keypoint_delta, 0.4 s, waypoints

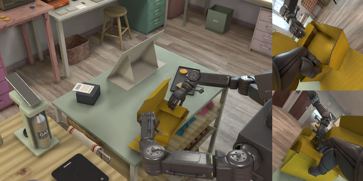R 241 1152 1286, -27 92 -27, -66 -39 -65, 55, tips 11 5 104, 18 75 106, 4 70 105, -11 76 102, -24 78 91. L 99 1182 1133, -20 97 11, -57 -2 -82, 0, tips 10 -32 103, 18 -42 105, 3 -42 107, -10 -40 101, -23 -42 91. Base. Camera 2027, 1 62 78, 100 -1 0

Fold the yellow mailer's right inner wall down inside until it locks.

R495515495516502514506509507t502499501i500500500m500504500r500500500l500500500 L499507500500501499500501499t501470484i497522488m501501500r501504498l500500500
